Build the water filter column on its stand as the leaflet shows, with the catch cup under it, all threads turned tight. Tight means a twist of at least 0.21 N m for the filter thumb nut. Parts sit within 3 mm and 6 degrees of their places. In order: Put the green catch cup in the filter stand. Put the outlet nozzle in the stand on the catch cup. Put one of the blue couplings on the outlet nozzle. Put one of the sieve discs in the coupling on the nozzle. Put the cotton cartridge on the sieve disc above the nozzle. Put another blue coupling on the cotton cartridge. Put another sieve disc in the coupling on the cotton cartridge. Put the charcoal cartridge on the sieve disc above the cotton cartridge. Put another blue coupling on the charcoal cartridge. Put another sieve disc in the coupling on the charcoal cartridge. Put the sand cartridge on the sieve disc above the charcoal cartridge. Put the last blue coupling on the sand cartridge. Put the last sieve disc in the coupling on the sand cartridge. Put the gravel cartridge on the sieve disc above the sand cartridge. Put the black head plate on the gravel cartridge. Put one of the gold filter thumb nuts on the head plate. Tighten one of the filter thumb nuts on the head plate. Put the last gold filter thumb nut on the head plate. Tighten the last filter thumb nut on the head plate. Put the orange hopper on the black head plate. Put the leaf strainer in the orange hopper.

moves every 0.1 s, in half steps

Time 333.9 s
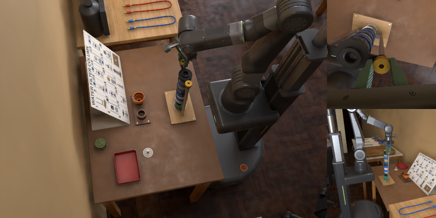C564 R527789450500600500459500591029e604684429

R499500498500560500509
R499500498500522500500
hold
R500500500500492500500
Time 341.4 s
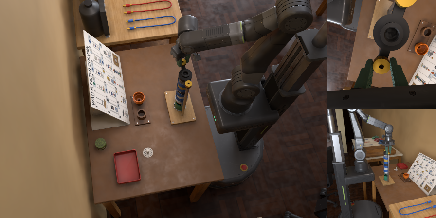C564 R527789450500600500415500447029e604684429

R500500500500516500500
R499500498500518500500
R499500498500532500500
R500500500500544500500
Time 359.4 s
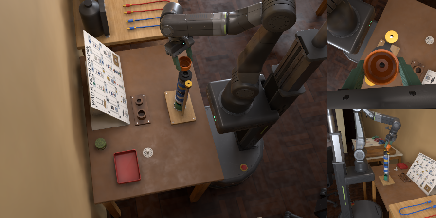C564 R529775437528591469425500434056e593684429

R515506484
R507506492
R503508497
R499510498
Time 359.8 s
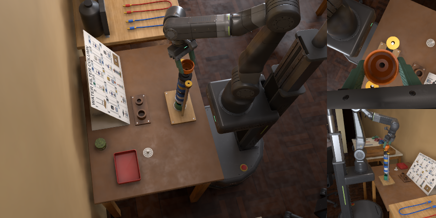C564 R531776435528591468425500434056e595684429

R500514500
R500516500
R500518500
R500516500
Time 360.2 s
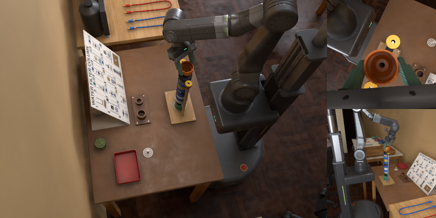C564 R530780435528591468425500434056e593684429

R502512499
R502508499
hold
hold
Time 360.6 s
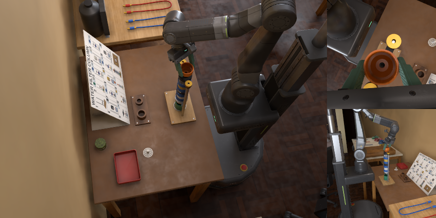C564 R531782435528591468425500434056e592684429

R500500500500500500510
hold
hold
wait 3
R500498500
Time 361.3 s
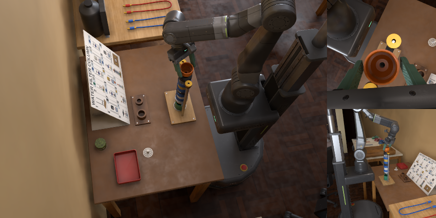C564 R531782435528591468425500434066e592684430

R497486503
R490474507
R479464503
R469458494500500500494
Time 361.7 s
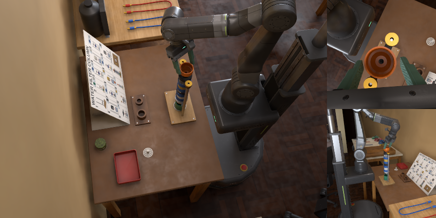C564 R528777436528591468425500434066e592684430

R453464475
R439476458500500500486
R433500445
R437526439498502501492
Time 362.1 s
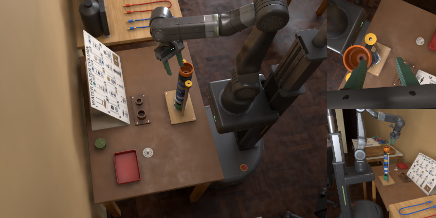C564 R516772428528591469425501434052e584684429

R444550435
R453568436
R461580439
R468586440
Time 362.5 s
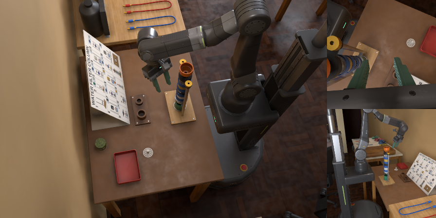C564 R505786414528591468424500435044e570686427

R473588442
R477588445500500500500
R479590444
R481590445
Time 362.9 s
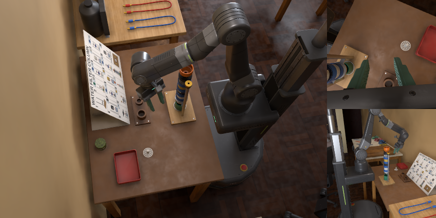C564 R499805402529590468424501435044e554692420

R481590445
R481588445
R483588444
R483588444
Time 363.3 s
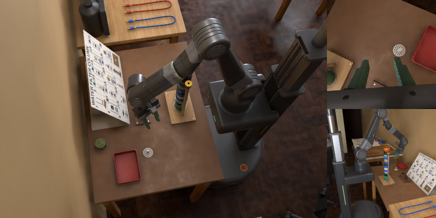C564 R495825389529590468424501435044e539700412

R483588444
R484586446
R484578450
R487566458
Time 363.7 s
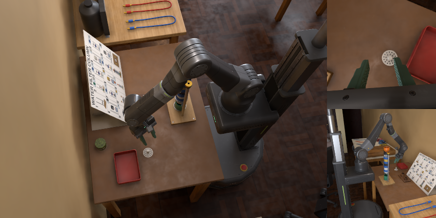C564 R491844377529590468424501435044e526712402

R490546469499500503500
R495528480
R498512492
hold
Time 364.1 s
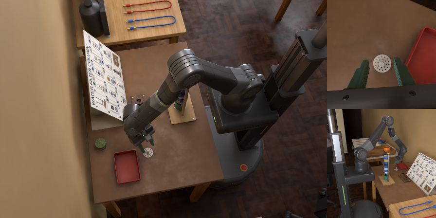C564 R490851372528591468424500435044e522718397

hold
hold
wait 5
R503508501
R503520501
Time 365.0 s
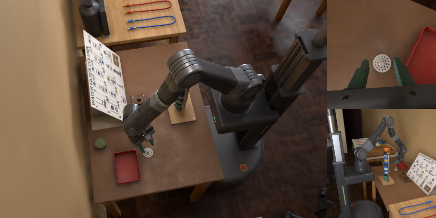C564 R490852373527591468424500435044e522718397

R503534501
R503542503
R503542503
R501536502
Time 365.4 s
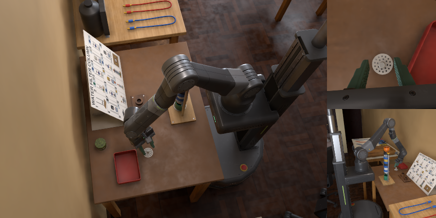C564 R490860373528591468424500435044e517724395

R500526500
R500516500
R503506501
hold
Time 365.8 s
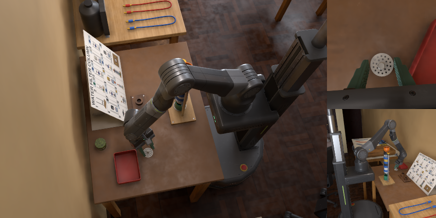C564 R490864373528591468424500435044e515727395

hold
R500498500500500500460
R500500500500500500460
R501500502500500500460
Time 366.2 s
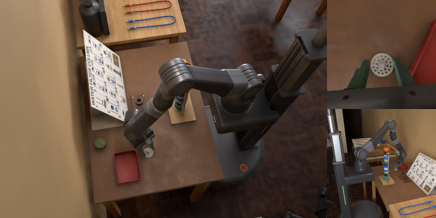C564 R490865373528591468424500435044e515727394

hold
hold
R502498499500500500478
hold
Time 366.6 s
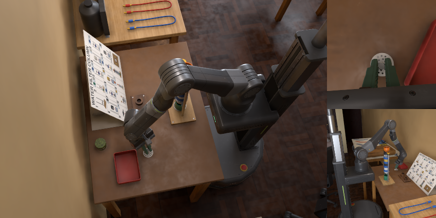C564 R490865373528591468424500435012e515727394

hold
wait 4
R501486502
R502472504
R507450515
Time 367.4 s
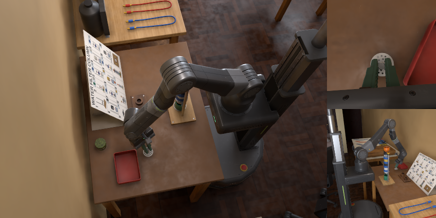C564 R490861373528591468424500435012e517725395

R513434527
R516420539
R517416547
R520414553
